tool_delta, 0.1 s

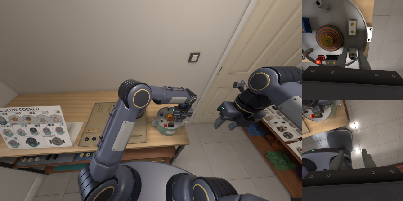R 295 371 200, 0 100 0, 99 0 -11, 48. L 193 601 374, 0 100 0, 100 0 -3, 28. Base. Camera 1593, 0 74 68, 100 0 0

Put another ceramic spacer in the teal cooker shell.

R500500500 L500500496500500500506 B500500500
